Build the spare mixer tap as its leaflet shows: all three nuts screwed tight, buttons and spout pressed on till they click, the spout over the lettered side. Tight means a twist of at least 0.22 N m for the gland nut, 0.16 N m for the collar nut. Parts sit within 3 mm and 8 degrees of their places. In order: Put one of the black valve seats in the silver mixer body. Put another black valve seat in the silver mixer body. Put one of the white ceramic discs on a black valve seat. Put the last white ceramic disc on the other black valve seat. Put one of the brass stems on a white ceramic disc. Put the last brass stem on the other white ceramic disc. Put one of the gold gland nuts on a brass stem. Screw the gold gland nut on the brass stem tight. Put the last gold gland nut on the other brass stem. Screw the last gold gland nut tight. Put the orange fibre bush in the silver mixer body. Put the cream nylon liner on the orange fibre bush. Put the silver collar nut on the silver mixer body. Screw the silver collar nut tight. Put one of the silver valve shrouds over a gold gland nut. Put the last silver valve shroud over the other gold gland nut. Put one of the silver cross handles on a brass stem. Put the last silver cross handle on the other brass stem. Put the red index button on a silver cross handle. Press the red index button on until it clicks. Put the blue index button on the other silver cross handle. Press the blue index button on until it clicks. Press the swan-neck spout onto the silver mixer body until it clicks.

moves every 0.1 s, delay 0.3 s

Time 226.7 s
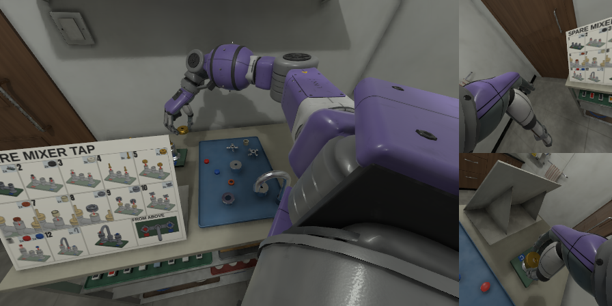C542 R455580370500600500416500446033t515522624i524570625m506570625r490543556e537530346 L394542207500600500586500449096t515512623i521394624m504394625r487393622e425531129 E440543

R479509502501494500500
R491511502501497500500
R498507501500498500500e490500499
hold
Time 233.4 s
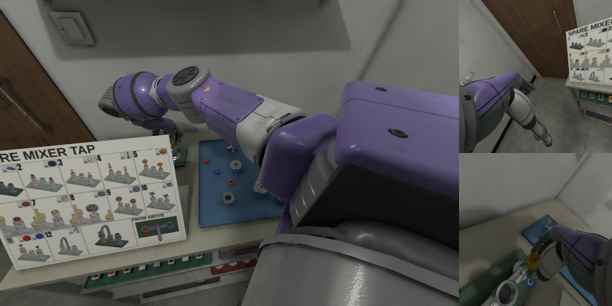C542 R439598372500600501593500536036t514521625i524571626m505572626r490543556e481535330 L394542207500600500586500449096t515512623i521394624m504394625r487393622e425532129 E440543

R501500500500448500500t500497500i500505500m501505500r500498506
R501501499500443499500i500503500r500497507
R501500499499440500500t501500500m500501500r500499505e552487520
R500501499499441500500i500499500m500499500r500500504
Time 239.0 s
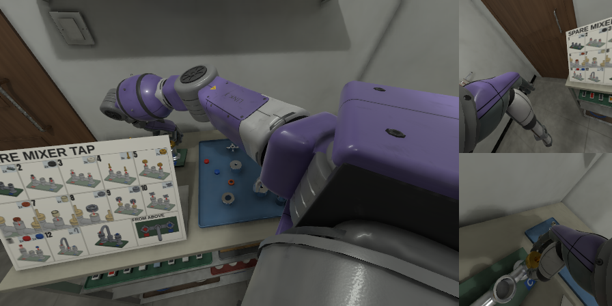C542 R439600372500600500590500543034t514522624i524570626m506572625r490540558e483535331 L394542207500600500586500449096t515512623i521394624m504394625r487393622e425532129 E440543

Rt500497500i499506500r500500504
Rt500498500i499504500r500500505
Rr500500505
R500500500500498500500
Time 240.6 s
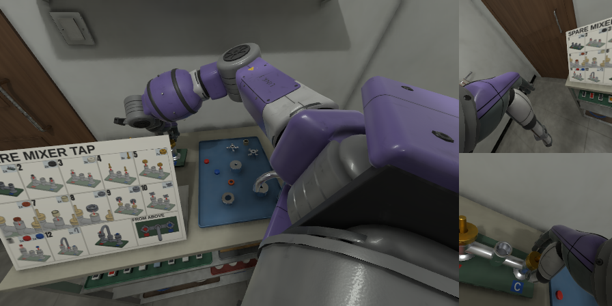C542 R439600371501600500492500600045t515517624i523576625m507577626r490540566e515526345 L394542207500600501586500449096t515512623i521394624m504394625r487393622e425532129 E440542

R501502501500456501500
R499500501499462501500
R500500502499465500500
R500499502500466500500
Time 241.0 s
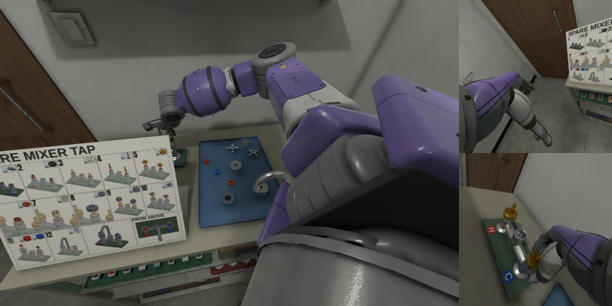C542 R439600371501600500430501571045t515517624i523576625m507577626r490540566e527527346 L394542207500600500586500449096t515512623i521394624m504394625r487393622e425532129 E440542

R500500502500466501500e498517501
R500500501500465501500t500503500i500498500m500496499
R500501501499463500500t500505500i500496500m500494499
R499499500500462500500m500495500
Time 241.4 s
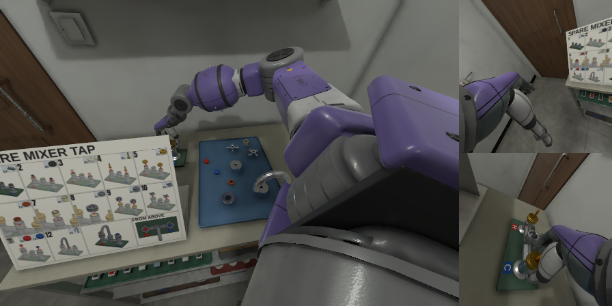C542 R439600371501600500404501527045t515517624i523576625m507577626r490540566e531529346 L394542207500600500586500449096t515512623i521394624m504394625r487393622e425532129 E440543

Rt500504500i500496500m500496500
R499500499500498500500t500504500i500496500m500495500
R500500500500519500500t500499500m499500500
R501500500500533500500t501507499i500499500m500498499
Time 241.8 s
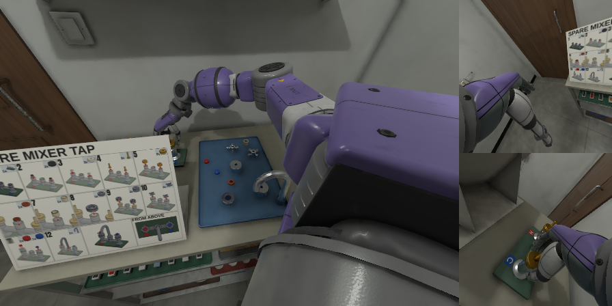C542 R439599372500600500403500476037t515521624i523573625m507572625r490540566e525536346 L394542207500600500586500449096t515512623i521394624m504394625r487393622e425532129 E440543

R501500499500538500500t503515497i500496499m500494498r500500497
R500500499500537501500t503521495i499492499m500490497
R500500499500535501500i499492498m499489496r500500497
R500500499500537500500t502520495i499491498m499487496r500500497
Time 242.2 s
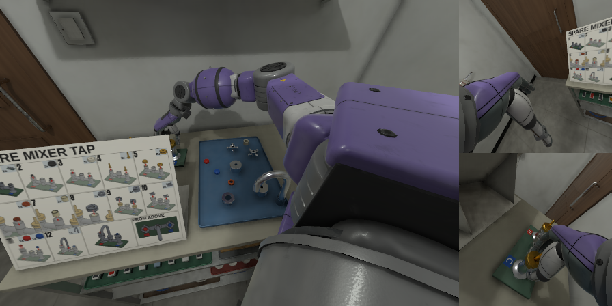C542 R439600371501600500400501494035t514521624i524571625m506571625r490540566e528534346 L394542207500600500586500449096t515512623i521394624m504394625r487393622e425532129 E440543

R499500500500539500500
R499500500500540500500r500500497
R499500500500546500500
R499500500500553500500m500488496r500501497
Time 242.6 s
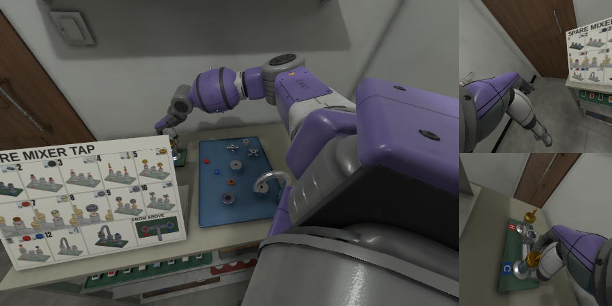C542 R439600371500600500413500550032t515523624i524570625m506571625r490540561e531530346 L394542207500600500586500449096t515512623i521394624m504394625r487393622e425532129 E440543

R499500500501559500500
R499500500501561499500e447501492
R499500500500560499500t503520495r500501499
R499499500500560499500t503519495m500489496
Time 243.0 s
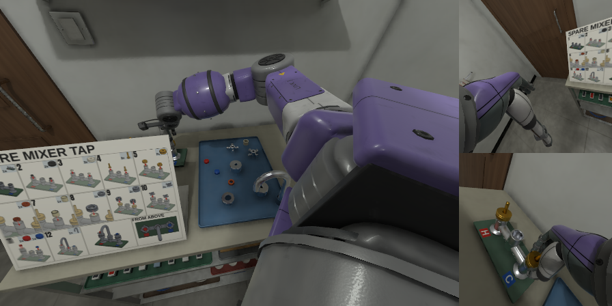C542 R439600371500600499455501589032t514523624i524570625m506570625r490540559e524531346 L394542207500600500586500449096t515512623i521394624m504394625r487393622e425532129 E440543

R499500500500557499500t502509498i499496499m500495498e447509481
R499500499500550499500t501500500i500501500m500500501r500499501
R499499499500533499500t501499500m500501500
R500500498500512499500t501499500i500502500m500501500
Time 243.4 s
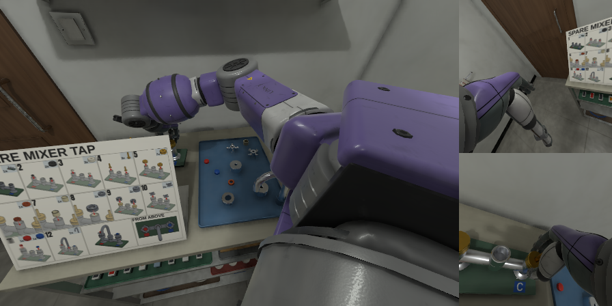C542 R439600372499600500537500593032t514523624i524569625m506570625r490542557e503533342 L394542207500600500586500449096t515512623i521394624m504394625r487393622e425532129 E441543

R500500498500489499500t500498500i500502500m500501499
R500500499500471500500t500497500i500503500m500502499
R501500500499457500500t501496500i500505500m500504499r500500503e537489517
R501501500499447500500i500504500r500499505
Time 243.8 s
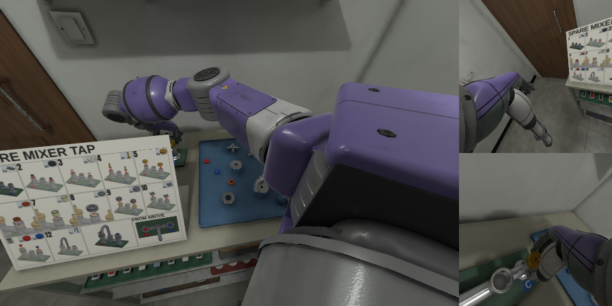C542 R439599372500600501576500565036t514521624i524571625m506573626r490541558e491535336 L394542207500600500586500449096t515512623i521394624m504394625r487393622e425532129 E441543

R501500499499443500500m500502500r500499506
R501500499500441500500r500500505e553495512
R501500500500439500500
R501500500499440500500
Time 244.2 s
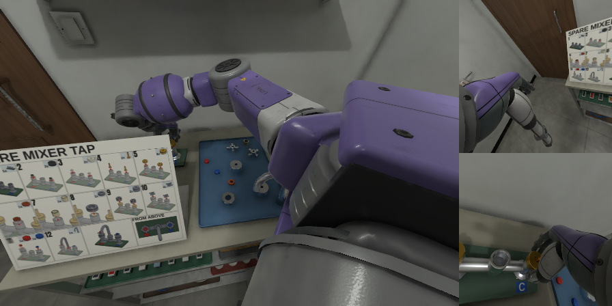C542 R439599371500600500529500596044t514517624i524576625m506577625r490540561e505532342 L394542207500600500586500449096t515512623i521394624m504394625r487393622e425532129 E440543

R501500501499445500500e536499502
R501500502499453501500
R500499501499461501500e512498500
R500500501499463501500
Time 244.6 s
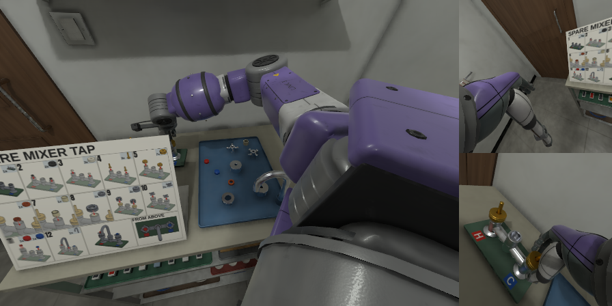C542 R439600371501600500448501585045t515517624i524577625m506577625r490540565e525532346 L394542207500600500586500449096t515512623i521394624m504394625r487393622e425532129 E440543

R500499502500465501500
R500500502500465501500
R499499502500464501500t500503500i500497500m500498500e491516500
R499500501500461500500t500505500i500495500m500496500
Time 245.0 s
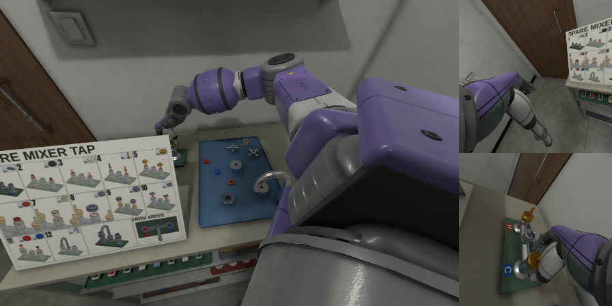C542 R439600371501600500408501540045t515517624i524577625m506577625r490540566e531531346 L394542207500600501586500449096t515512623i521394624m504394625r487393622e425532129 E440543

R500501500500462500500m500496500
R499500499500477501500t500504500i500495500m500496500
R500500500500498500500t501500500i500496500m500496500
R500500500500519499500t500499500i500496500m500496500
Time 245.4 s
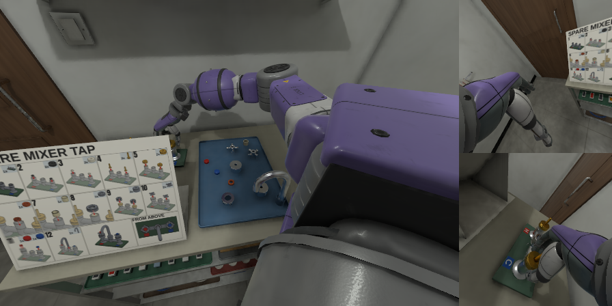C542 R439600372500600500401500490041t515519624i524574625m506575625r490540566e528536346 L394542207500600500586500449096t515512623i521394624m504394625r487393622e425532129 E440543

R501500500500534499500i499500500m500496500
R501500500500538501500t500504500i499499500m501500500
R501500500500538501500t501512498i499494499m500496499r500500498
R501501500500536500500t502519496i499490498m500492497r500500497
